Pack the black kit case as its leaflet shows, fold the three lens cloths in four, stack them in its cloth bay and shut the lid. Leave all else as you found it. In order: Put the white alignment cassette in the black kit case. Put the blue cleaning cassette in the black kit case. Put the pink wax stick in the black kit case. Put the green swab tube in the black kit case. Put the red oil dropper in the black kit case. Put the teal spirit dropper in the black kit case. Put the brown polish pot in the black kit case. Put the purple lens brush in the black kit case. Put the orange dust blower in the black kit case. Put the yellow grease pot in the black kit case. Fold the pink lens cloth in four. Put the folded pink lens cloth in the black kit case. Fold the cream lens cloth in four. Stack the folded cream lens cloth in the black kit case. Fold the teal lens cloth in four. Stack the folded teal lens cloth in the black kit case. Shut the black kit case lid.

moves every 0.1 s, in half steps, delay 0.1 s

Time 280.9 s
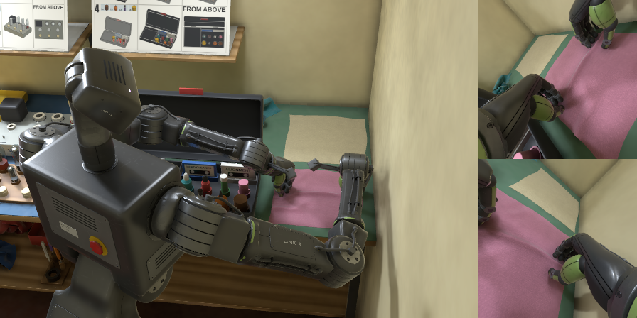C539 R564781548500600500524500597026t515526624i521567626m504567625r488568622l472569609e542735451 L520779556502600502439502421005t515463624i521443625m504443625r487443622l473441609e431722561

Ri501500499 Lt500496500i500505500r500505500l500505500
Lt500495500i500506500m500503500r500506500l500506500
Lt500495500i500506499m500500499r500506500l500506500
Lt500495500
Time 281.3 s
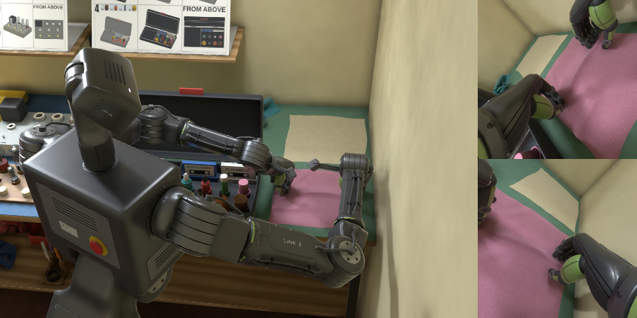C539 R564781548500600500524500597026t515526624i522567625m504567625r488568622l472569609e542735451 L521779557502600502439503421000t515460625i521448626m504445626r487449622l472447610e431722561

Ri499500501 Lt500494500
Lt500494499
Lt501495498i499505498m500502500
Lt501489496i499509497m500505499
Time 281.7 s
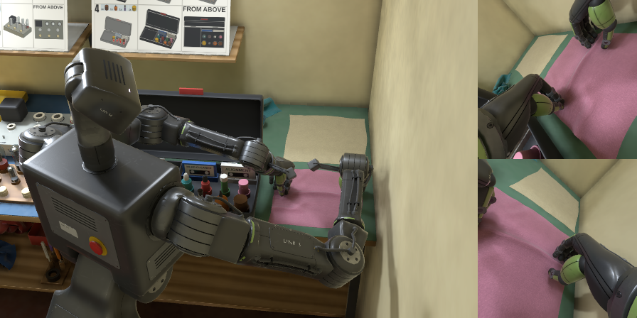C539 R564781548500600500524500597026t515527624i521567626m504567625r488568622l472569609e542736451 L520779556502600502439502421000t514457625i522449626m504445625r487453622l472451609e431722561

Lt502486495i499511496m500505499
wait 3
Rt500498500
hold
Ri501501499
hold
hold
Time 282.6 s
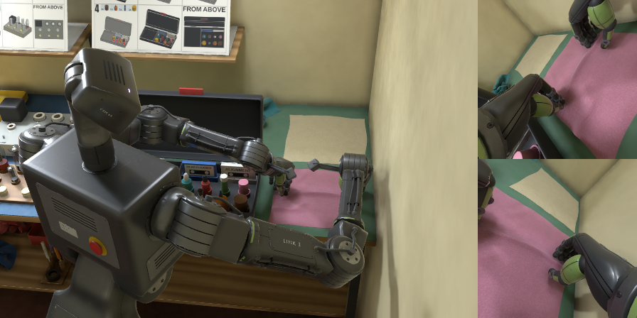C539 R564781548500600500524500597026t515526624i521567625m504567625r488568622l472569609e542736451 L520779556502600501439502421000t514457625i523450625m504449625r487453622l472451609e431722561

hold
hold
Ri499499501
hold
hold
Rt500498501
Rt500498501
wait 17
Rt499497500
hold
hold
hold
hold
